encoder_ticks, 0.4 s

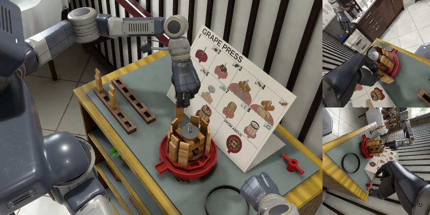R joints 87 84 -72 72 124 -86 -115, 466 -460 238, 57 1 -82, -3 100 0, 29, tips 15 16 125, 15 77 125, 6 43 74, -10 41 66, -21 39 60. L joints 10 87 -77 56 113 -83 -64, 518 -45 192, 0 0 -100, 33 94 0, 2, tips 15 -39 124, 23 -55 126, 6 -55 125, -9 -41 57, -21 -40 52. Torso joints 601. Base. Camera -27 -725 1143, 38 55 -75, 82 -57 0
3034,3005,1234,2871,3460,1064,735,29,15,16,125,15,77,125,6,43,74,-10,41,66,-21,39,60,2162,3036,1174,2687,3334,1109,1318,2,15,-39,124,23,-55,126,6,-55,125,-9,-41,57,-21,-40,52,601,0,0,2048

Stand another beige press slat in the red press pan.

3035,3004,1234,2872,3459,1065,736,29,15,17,125,15,76,125,6,44,74,-10,41,65,-21,38,60,2117,3048,1152,2691,3338,1152,1370,0,19,-66,111,20,-40,119,5,-43,119,-10,-42,57,-22,-42,51,601,0,0,2048
